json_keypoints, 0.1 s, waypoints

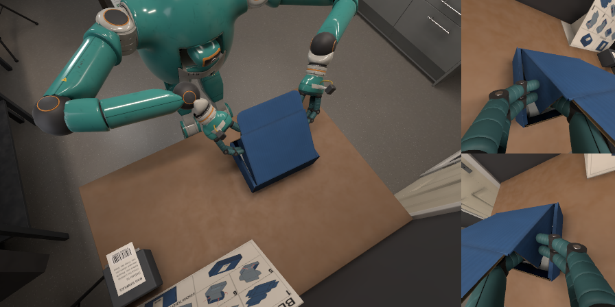R 522 -46 135, 58 42 -69, 16 -90 -41, 1, tips 0 -12 145, 12 5 144, -12 8 146. L 528 184 132, 55 -46 -69, -21 -88 42, 0, tips 0 11 145, 12 -6 145, -12 -7 146. Base. Camera 780 -229 808, -35 20 -92, 47 89 1
{"right": {"points": [452.4, -96.6, 218.7, 520.8, -36.7, 139.7, 524.0, -55.3, 131.1], "thumb": [0.0, -11.6, 144.9], "index": [11.5, 4.8, 144.3], "middle": [-11.5, 7.6, 146.3]}, "left": {"points": [461.7, 239.8, 215.2, 525.9, 175.6, 136.2, 530.2, 193.4, 127.8], "thumb": [0.0, 10.7, 145.3], "index": [11.5, -5.7, 144.7], "middle": [-11.5, -7.3, 146.0]}, "base": [0.0, 0.0, 0.000]}

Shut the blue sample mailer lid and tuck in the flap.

{"right": {"points": [437.3, -98.0, 191.5, 512.0, -37.7, 118.6, 517.2, -56.6, 111.3], "thumb": [0.0, -2.8, 141.2], "index": [11.5, -1.2, 142.3], "middle": [-11.5, 1.7, 144.3]}, "left": {"points": [447.5, 242.4, 189.1, 517.8, 177.3, 116.1, 524.0, 195.0, 109.0], "thumb": [0.0, 0.8, 140.4], "index": [11.5, 2.2, 142.0], "middle": [-11.5, -0.9, 143.2]}, "base": [0.2, -0.2, 0.000]}
